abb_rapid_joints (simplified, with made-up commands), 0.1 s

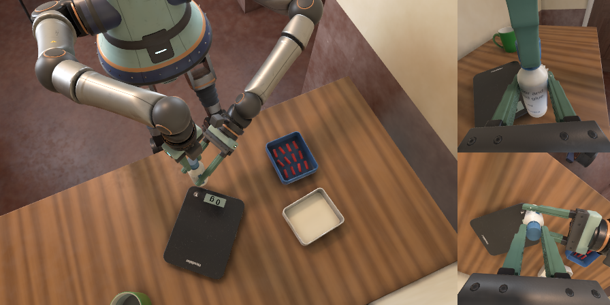R joints 114 1 -107 47 -61 95 -162, 539 -36 186, 0 0 -100, -43 90 0, 24. L joints 93 33 -107 94 137 -7 132, 546 -49 117, 38 -86 -34, -91 -41 0, 41. Torso joints 336. Camera 860 -26 937, -38 10 -92, 39 92 -6
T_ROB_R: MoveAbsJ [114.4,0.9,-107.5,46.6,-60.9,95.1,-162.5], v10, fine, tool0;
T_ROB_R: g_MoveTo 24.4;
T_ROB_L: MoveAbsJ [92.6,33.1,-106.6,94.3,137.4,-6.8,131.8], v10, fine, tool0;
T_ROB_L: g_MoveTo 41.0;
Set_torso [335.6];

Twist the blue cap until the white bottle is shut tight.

T_ROB_R: MoveAbsJ [114.9,0.8,-109.2,46.9,-59.4,94.2,-138.4], v80, fine, tool0;
T_ROB_R: g_MoveTo 0.0;
T_ROB_L: MoveAbsJ [92.9,33.1,-106.6,94.4,137.5,-6.7,132.0], v40, fine, tool0;
T_ROB_L: g_MoveTo 35.1;
